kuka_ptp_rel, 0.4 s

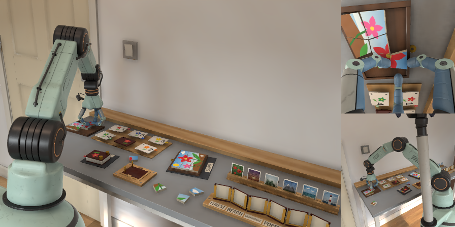R joints -28 39 79 -6 53 65, 497 276 818, 0 1 -100, 83 -56 0, 34, tips 0 -25 133, 24 14 133, -20 12 131. Torso joints 182. Base. Camera -587 -695 1427, 83 43 -36, 47 -88 3

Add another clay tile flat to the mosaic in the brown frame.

PTP_REL {A1 0.00, A2 0.18, A3 0.24, A4 -0.03, A5 -0.42, A6 0.05}
GRIP(31.7)
SET_thumb({thumb_x 0.0, thumb_y -1.1, thumb_z 0.5})
SET_index({index_x 0.9, index_y 1.5, index_z 1.4})
